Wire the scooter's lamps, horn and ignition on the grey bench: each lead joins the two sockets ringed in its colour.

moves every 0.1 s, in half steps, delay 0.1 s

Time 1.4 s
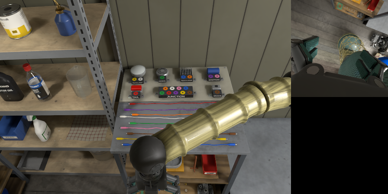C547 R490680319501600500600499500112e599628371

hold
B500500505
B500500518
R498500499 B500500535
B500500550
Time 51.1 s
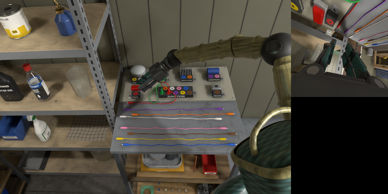C547 R473722477420558486518500402034e607633423

R475540495501530531495e580622554
R471552494501520522500e549626547
R470562496502510513500e518614536
R476552498e503580523
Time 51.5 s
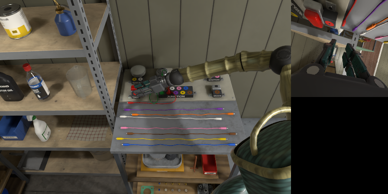C547 R467732476408540504495499400030e621656434

R485532498e497546512
R494512499
hold
hold
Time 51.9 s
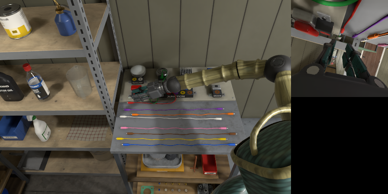C547 R464740476407537505494500400030e621668437

hold
hold
R501500498500502500484
R499506495501508503500
R499516490502514508500
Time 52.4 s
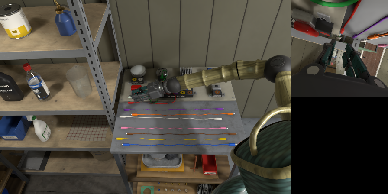C547 R464740476407537506493500400028e621668437

R501532491502516508500
R503542495502516508500
R500536496
R500526500501504503500
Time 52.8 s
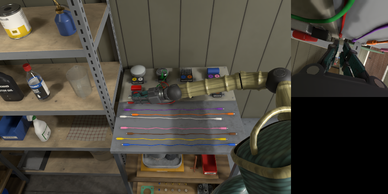C547 R463746474407532517483501402014e630691440

R500514500
R501514498
R501506494
R499502486
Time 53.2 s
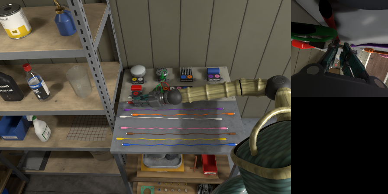C547 R463750474407531518481501402014e631699440

R498502480
R498500480
R498492487
R498484496500498500515
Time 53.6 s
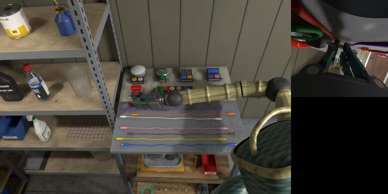C547 R463750470407531519481501402015e632702439

R496480502500490500500
R494482506500482500500
R492484514500480500500
R494486518498482499500
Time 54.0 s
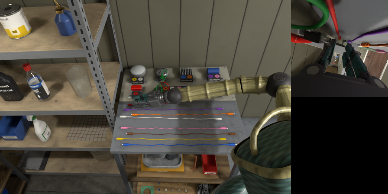C547 R463747470406531512488501401030e630692440

R497492512
R500496504
hold
hold
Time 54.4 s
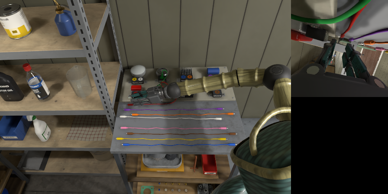C547 R462745473405531504496500400030e624682439

R488504500500504496492
R478508499500510493500
R477510496498514492500
R483512497498512492500
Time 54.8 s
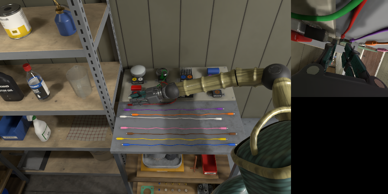C547 R460746473406534507492500400021e622681439

R489516498500508496500
R491520499
R495518501
R496510502
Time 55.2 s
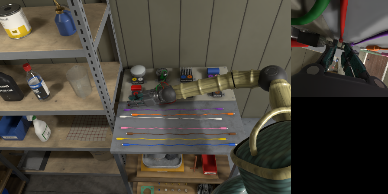C547 R457750473408537513486500401022e620684440

R498506499
R498504499
R500504500
hold
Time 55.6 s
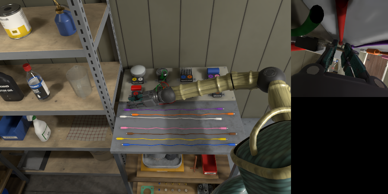C547 R456751473408537513486500401022e619686440

R500504500501500498478
hold
hold
hold
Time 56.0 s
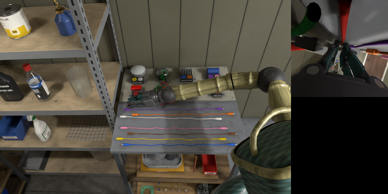C547 R456751472408537513486500401011e619686440

hold
hold
R503480502
R508456502
R509440501499496495500
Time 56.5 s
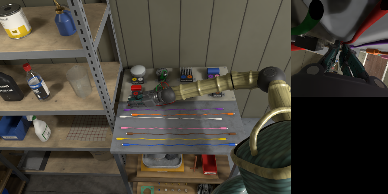C547 R457750473408537513486501401011e619684440

R506436501497494489500e464366474
R503436502497492485500e454356464
R502444501498490480500
R501454505499488474500e414354438
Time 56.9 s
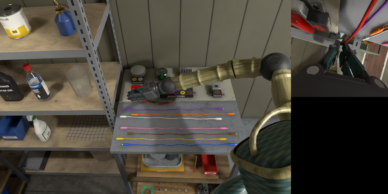C547 R458737473410543509490500401011e614660435

R498460508501486470500e403372432
R498462508499484469500e404400435
R497460510500476461500e393420433
R494460510504468446500e367442429
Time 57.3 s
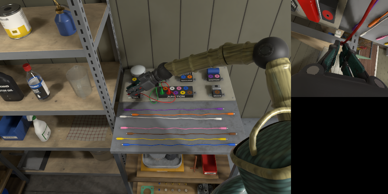C547 R459727475420560500500500400011e596634422

R492464509509462441500e355468431
R490472508511460442500
R493480508516458445500
R497486505519454448500e401542475
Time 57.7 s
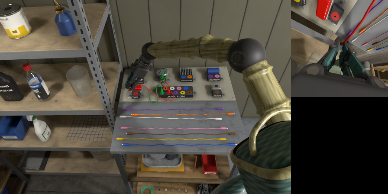C547 R458719478452587486527500404011e568627408

R497492501522450450500e431552495
R500500504526450455500e451548501
R504508505528448461500e465534500
R505510503529444466500e479520500
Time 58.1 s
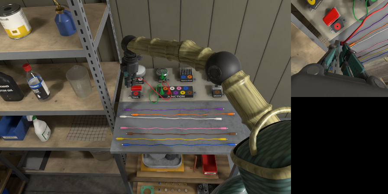C547 R458716479491599493559499419011e551635405

R509516505532442470500e500504500
R512522507533440475500e513488501
R512532507532442481500e526478503
R511542509529446487500e523476500
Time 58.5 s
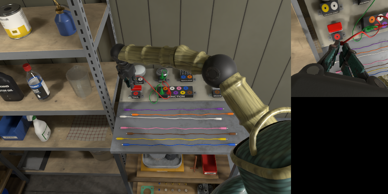C547 R460719481513598518587498451011e550636404

R508556510520460493500e513488501
R506568510509480496500e502512508
R502558508503494499500
R500542504500498500500
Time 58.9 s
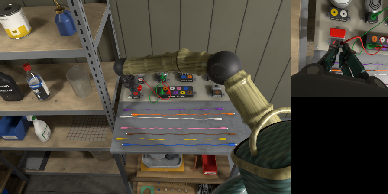C547 R462731483511593536597497477011e553635405

R500518500
hold
hold
hold
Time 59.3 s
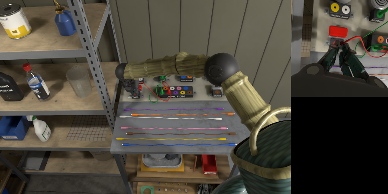C547 R462736484511593536598497478011e552637406

R497502498
R492504498e501510505
R490504497e505516512
R492506498e505516512
R496506500e504512509
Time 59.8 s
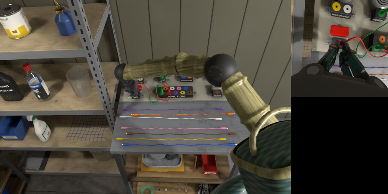C547 R461737483511593536598497478011e552639407

R498508499e501508505
R500510500
R500512500
R500512500
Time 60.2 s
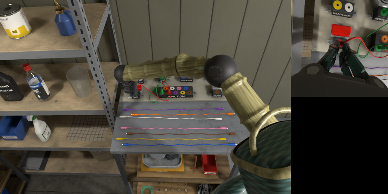C547 R460739483511593536597497478011e553641409

R501512498
R501516498
R500518500
R500522500
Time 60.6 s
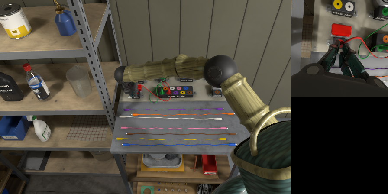C547 R460740483511592537598497478011e552641409

R500526500
R500528500
R500526500
R501530498
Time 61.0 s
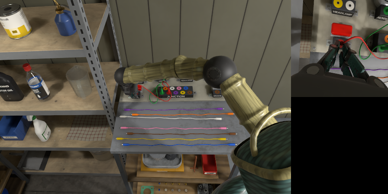C547 R460742483511592538597497478011e552642408

R501534498
R499502502496500500500
hold
R500502500
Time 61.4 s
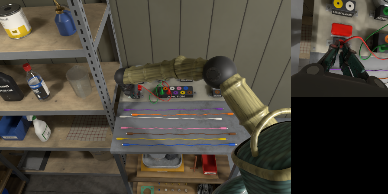C547 R460742483511592538598497478011e551641408

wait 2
R500502500
R501502498498500499500
R501500498
hold
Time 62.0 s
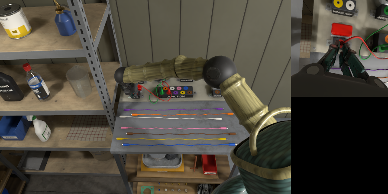C547 R460742483511592537598497478011e551642408

R501498498498500499500
hold
hold
R501498498500500500510
R502494497500500500512
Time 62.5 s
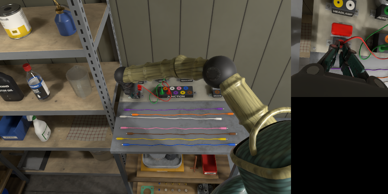C547 R460742483511592536598497478011e552642408

R502476492
R506454485500500500507
R524432470499498502500e539442488
R548418458496492500505e571424490
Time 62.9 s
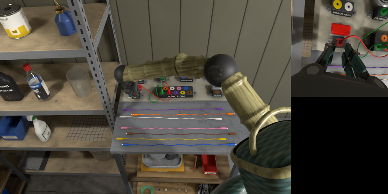C547 R461737482511592537598497478029e553638407

R575426456487476502500
R589444455480460502506
R594462458474452501500e647470537
R591474463469448498505
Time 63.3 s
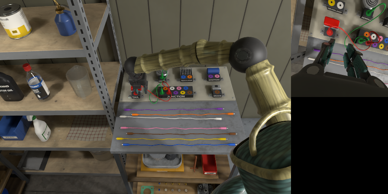C547 R475722472504595531600497495040e575622407

R593484468464446495500
R592488470464446490500e606534544
R590492474464448486500e582542539
R586496476462448482500e555542532
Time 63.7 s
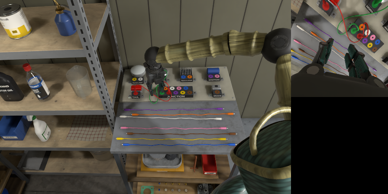C547 R495717465500600508594498535045e602624416

R582500479460450477500e530540527
R582504479463450472500e510534522
R580510478465450465500e492530518
R580510478465452461500e477522512
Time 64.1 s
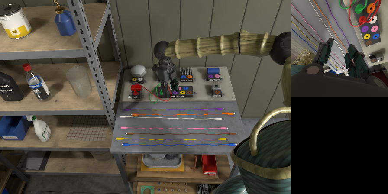C547 R514717460517597484573498568045e611631422

R576516477467454457500e456504500
R574520476472456453500e428472476
R572524472475458448500e402452457
R572528472478462446500e387452448
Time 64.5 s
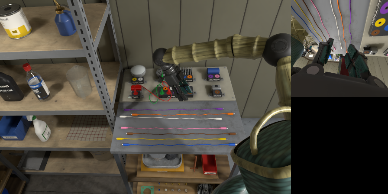C547 R531720455552581474545499589045e603631421

R574536472481464445500e377458442
R575544470486466445500e366468436
R578550469490472450500e381490446
R575556470495478458500
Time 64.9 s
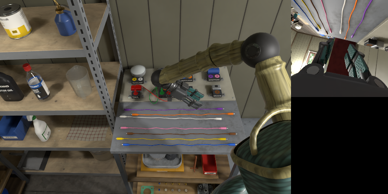C547 R547727449585550483519500598045e578622409

R569562478496486475500
R556560484499494490500
R537546489
R517532494e505516515
